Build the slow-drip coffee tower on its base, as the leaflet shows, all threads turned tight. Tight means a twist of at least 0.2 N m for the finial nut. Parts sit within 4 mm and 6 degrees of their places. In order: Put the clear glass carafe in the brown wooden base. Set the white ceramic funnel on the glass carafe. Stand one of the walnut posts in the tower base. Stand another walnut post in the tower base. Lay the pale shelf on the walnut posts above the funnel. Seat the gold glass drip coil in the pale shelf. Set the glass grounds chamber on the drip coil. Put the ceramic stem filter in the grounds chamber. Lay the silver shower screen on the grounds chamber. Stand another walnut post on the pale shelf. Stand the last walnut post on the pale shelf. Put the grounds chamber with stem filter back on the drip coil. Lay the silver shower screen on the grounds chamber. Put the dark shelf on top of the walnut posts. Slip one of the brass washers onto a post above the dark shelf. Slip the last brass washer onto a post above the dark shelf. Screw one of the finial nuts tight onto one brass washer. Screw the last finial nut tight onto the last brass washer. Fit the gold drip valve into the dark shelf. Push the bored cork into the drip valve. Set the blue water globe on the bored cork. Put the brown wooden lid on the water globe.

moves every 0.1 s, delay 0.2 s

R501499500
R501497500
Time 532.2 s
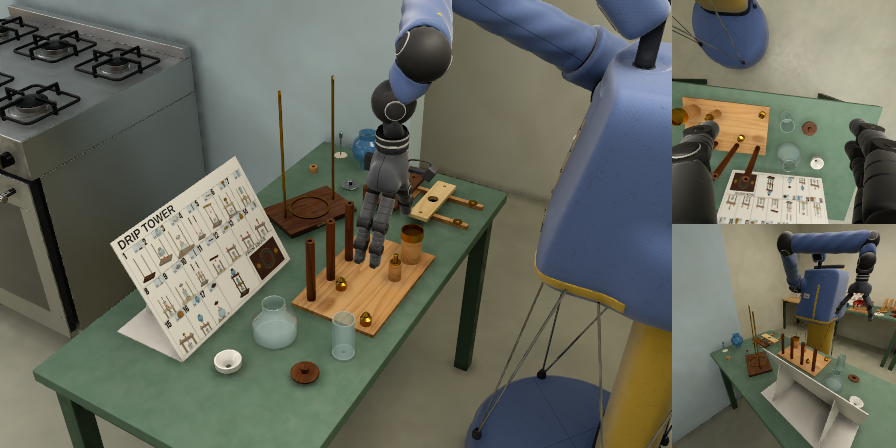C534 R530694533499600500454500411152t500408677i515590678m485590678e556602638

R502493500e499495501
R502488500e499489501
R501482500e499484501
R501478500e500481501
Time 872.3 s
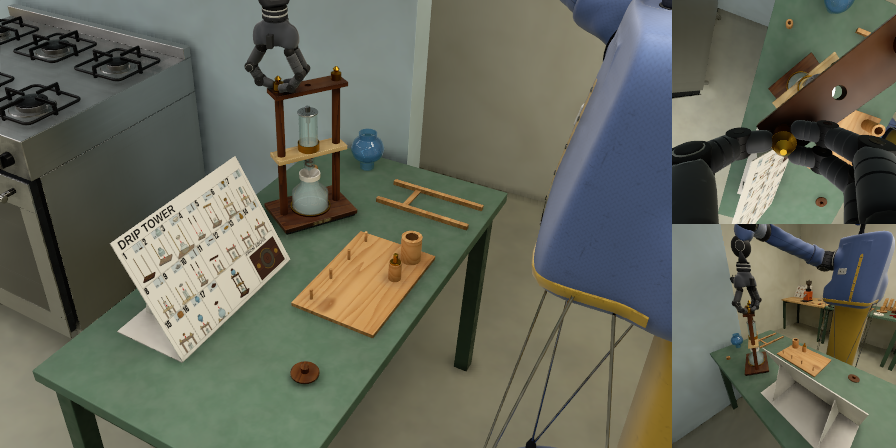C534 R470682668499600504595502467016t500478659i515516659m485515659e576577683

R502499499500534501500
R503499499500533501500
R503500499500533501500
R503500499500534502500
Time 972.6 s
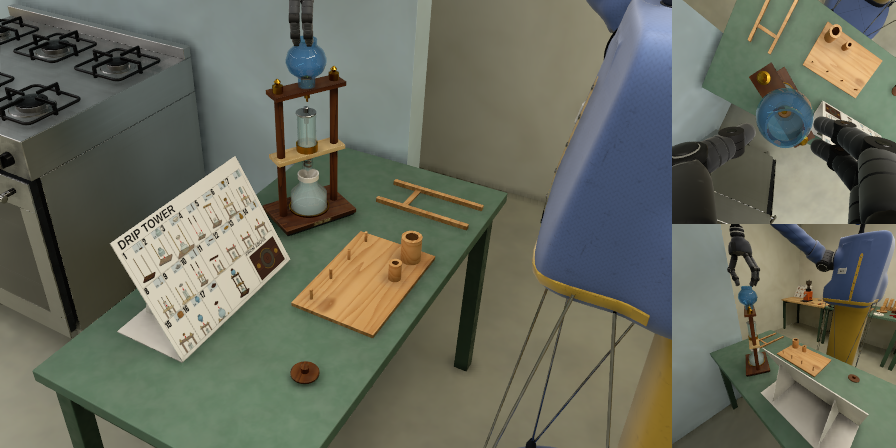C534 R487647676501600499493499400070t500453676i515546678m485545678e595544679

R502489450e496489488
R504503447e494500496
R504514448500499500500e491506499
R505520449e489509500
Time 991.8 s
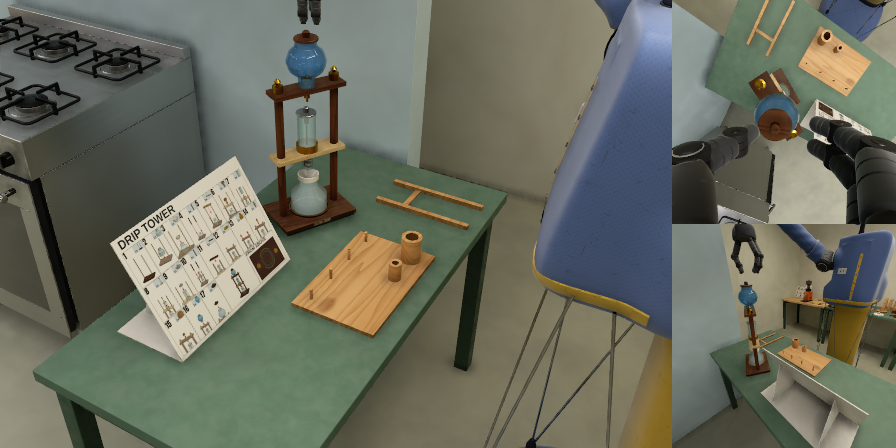C534 R493634671498600499493499400060t500458676i515540678m485541678e604537677

R536503462499500499500e523502511
R534504462e520502510
R534504461e518502508
R533503463e517503508
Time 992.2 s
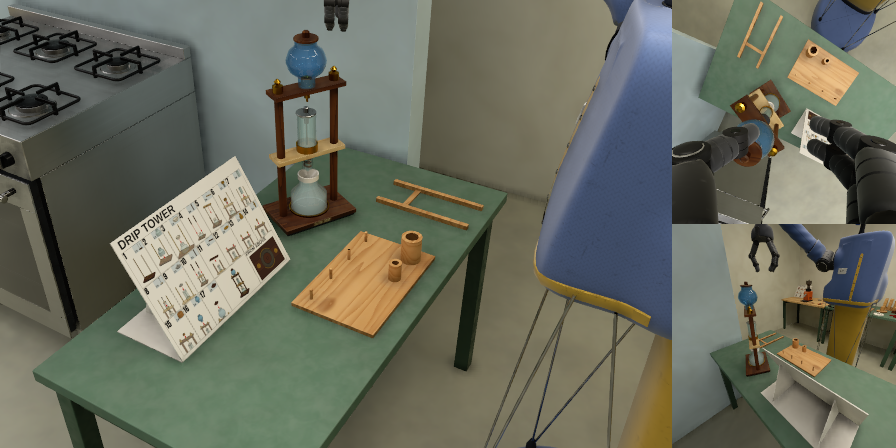C534 R509634655497600499492499400060t500458676i515540678m485541678e616532679

R526505471e512505507
R517506481e506506507
R508505491e502505505
hold
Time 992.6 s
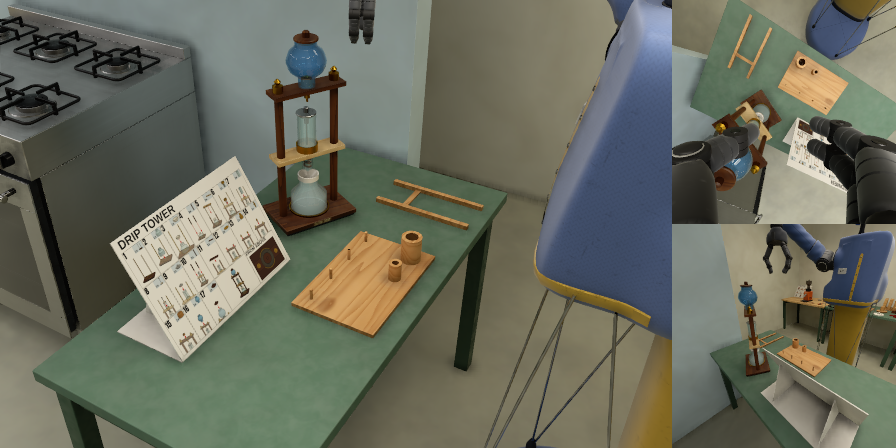C534 R521636642497600499492499400060t500458676i515540678m485541678e624532682

hold
hold
hold
hold
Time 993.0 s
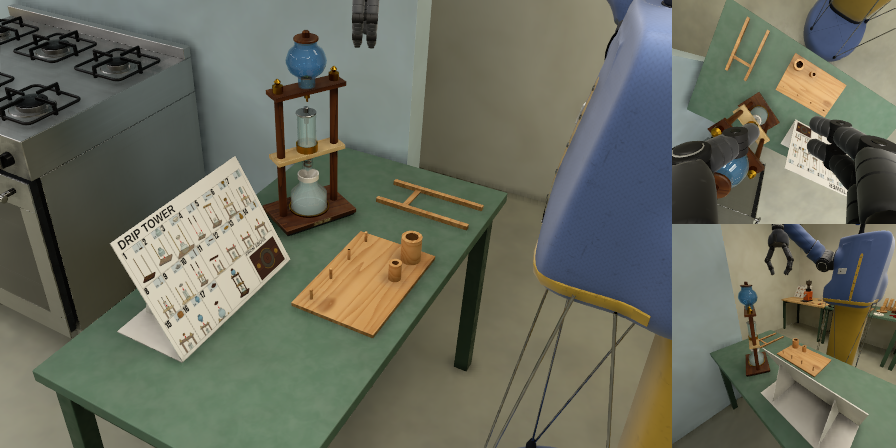C534 R522637641498600498492498400060t500458676i515540678m485541678e624532683

R501498498
R501498497
hold
hold
hold
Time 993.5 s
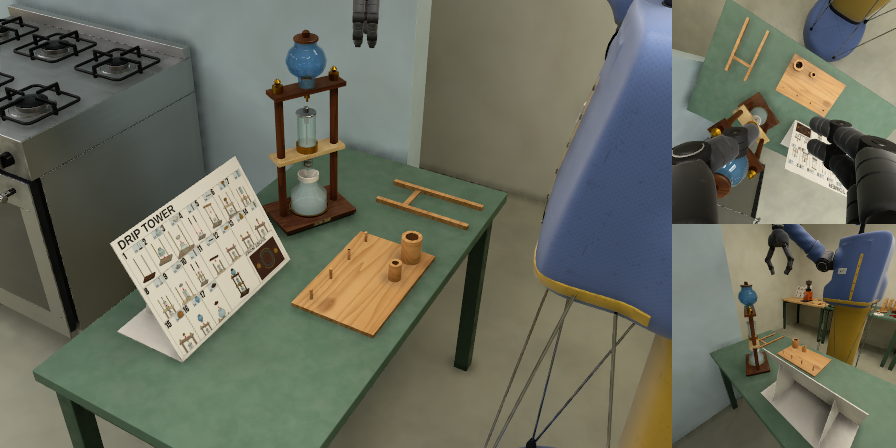C534 R522637641498600498492498400060t500458676i515540678m485541678e624532683

hold
hold
hold
hold
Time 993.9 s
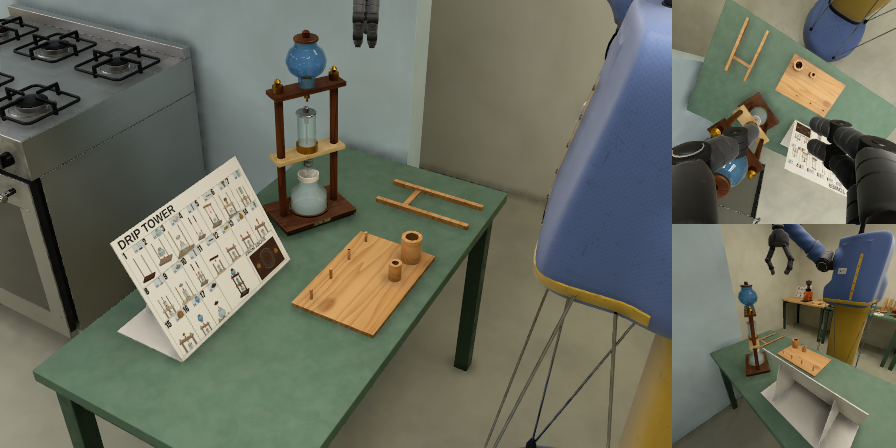C534 R522637641498600498492498400060t500458676i515540678m485541678e624532683

hold
hold
hold
hold
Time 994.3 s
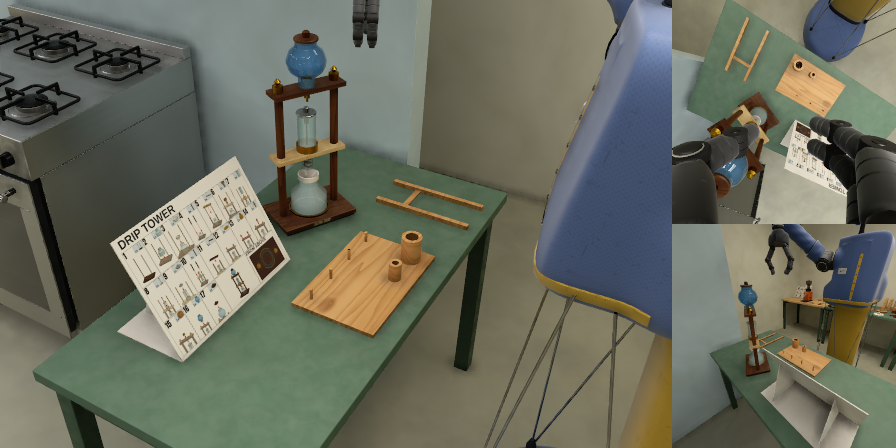C534 R522637641498600498492498400060t500458676i515540678m485541678e624532683

done
